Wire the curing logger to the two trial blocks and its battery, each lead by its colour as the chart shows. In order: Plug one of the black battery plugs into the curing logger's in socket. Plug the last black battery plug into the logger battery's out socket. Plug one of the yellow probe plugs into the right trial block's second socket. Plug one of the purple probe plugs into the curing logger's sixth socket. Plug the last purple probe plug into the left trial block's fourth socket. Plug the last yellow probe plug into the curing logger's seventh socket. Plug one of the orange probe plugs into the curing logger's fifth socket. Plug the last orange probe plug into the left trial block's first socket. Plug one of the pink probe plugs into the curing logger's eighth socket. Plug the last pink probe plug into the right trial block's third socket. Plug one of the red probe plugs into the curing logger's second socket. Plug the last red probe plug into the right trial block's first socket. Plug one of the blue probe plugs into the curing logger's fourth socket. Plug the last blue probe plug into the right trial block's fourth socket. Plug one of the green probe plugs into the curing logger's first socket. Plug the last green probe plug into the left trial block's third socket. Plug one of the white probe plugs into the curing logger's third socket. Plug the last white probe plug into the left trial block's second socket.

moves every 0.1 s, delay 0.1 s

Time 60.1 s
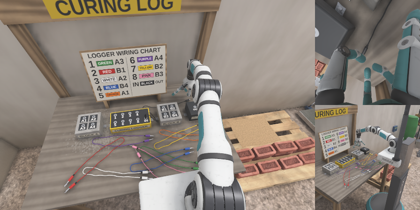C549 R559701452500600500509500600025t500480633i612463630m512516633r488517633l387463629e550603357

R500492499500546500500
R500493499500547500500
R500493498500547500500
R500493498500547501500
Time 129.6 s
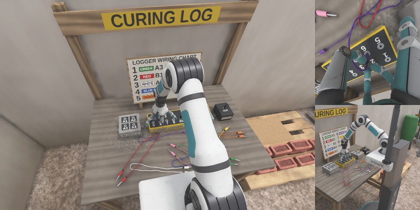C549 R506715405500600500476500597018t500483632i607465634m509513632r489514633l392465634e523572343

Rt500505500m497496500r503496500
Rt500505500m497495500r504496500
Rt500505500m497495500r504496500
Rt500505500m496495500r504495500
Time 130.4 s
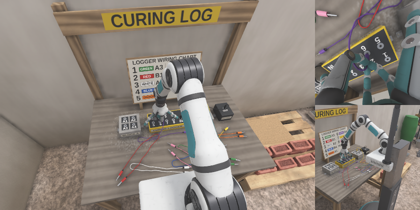C549 R506715405500600501476499597001t500491634i612464630m505504636r494508635l387463629e523572344

R501511499t500507496i496501503l503501502
R502513498t500507495i496501504m495495496r505494495l503501503
R502515498i496501504l505502504
R502516498499500500500t500509493i495502504m494494495r505493494l505502504
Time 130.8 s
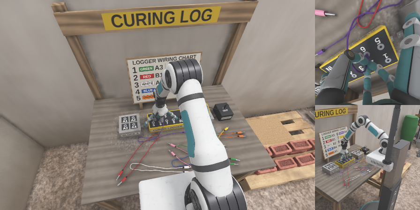C549 R506717406500600501476499597002t500490634i609464632m505505635r494508634l390464631e522574345

R502517498t500510493i498501502m494494495r506493494l505501504
R502514498i499500501r506492494l504501503
R502513498t500511493i498501502m493493495r506492494l504501503
Rt500512492i499500501m493493494r507492493l504502503
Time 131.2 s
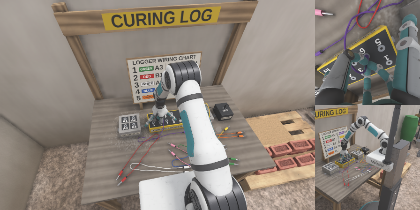C549 R506720407500600501476500597002t500489634i607465635m505504634r494507634l396466636e522576347

hold
Rt500513491m492492493r507491492l503501502
hold
R503508498t500508494i502500499m496496496r504495495l499499499
R503503498t500499497i504499496m502505498r499502498l492497494
R503500498t500492499i505498496m506510499r495507499l488496491
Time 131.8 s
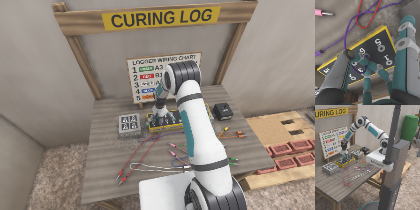C549 R506720406500600500476500597002t500489634i606466636m505504634r494508633l400467639e522576347

R502495498t500491500i507498494m506511500r495508500l490497492
R501480498t500492501m506509500r495507501l494498495
R501466498t500499500m501502500r499501500
R502454498500499500500t500498500m502502500r499502500
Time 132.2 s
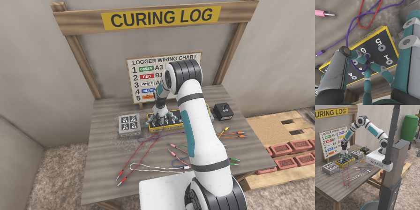C549 R506717405500600500476500597021t500481633i612464630m511515633r489515632l388464630e522573344

R506450496499496500500t500495500m503504500r497504500
R521463484497487501500t500492500m505507500r495507500
R536484472494477502500t500493500r495506500
R542500467493470504500
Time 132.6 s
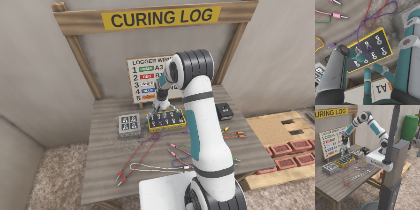C549 R510698402500600498467501594031t500476633i613464629m514519632r487519632l387463629e527560336

R541508468492467505500
R539511469492466505500m501501500
R537512470493466506500t500503500m499499500r501499500
R536511470493466508500t500506500m497496500r503496500
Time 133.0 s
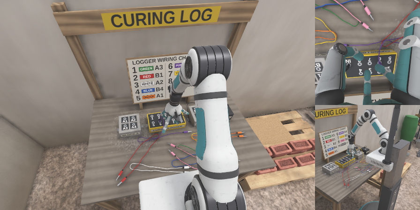C549 R527700388496599486427507568039t500472633i613464629m516522632r483522632l387463629e535557335

R536512470493466509500
R536519471494467510500t500504500m497496500r503496500
R533529473494469510500t500501499i499500500m499499499r501499499
R522539482495475508500t500505496i497500502m497496497r503496497l502501502
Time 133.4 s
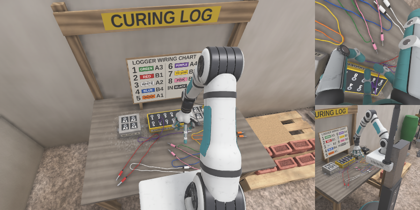C549 R542707375493596474403499524029t500478633i613464629m513518633r486519632l387463629e545560337

R509543492497482506500t500500499i500499500m500499500r501500500l500501500
R502530498499490504500t500503499i499500502m498497499r502497499l501501501
R500512499500496501500t500505497i494502505m496495497r503495497l504501503
Rt500499502i501500499m500501501r500500501l499499499
